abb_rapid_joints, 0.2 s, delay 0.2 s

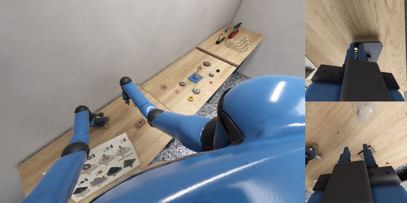R joints -9 35 60 0 -96 23, 634 -128 158, 0 0 -100, -25 -97 0, 37. L joints -3 37 39 0 -76 71, 628 187 57, 0 0 -100, 93 -37 0, 12. Torso joints 845. Base. Head -28 55. Camera 94 -34 910, 51 -27 -82, -47 -88 0
T_ROB_R: MoveAbsJ [-9.1,35.5,60.5,-0.1,-95.9,23.4], vmax, fine, tool0;
T_ROB_R: g_MoveTo 37.4;
T_ROB_L: MoveAbsJ [-2.9,37.3,38.8,0.1,-76.0,71.2], vmax, fine, tool0;
T_ROB_L: g_MoveTo 12.2;
Set_torso [845.0];
Set_base [0.0,0.0,0.0];
Set_head [-28.0,54.9];

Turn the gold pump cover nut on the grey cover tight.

T_ROB_R: MoveAbsJ [-9.0,35.4,60.6,-0.1,-96.0,23.4], vmax, fine, tool0;
T_ROB_L: MoveAbsJ [-3.0,36.8,39.7,0.0,-76.3,17.8], vmax, fine, tool0;
T_ROB_L: g_MoveTo 0.2;
Set_base [0.0,0.1,0.0];
Set_head [-27.8,54.9];
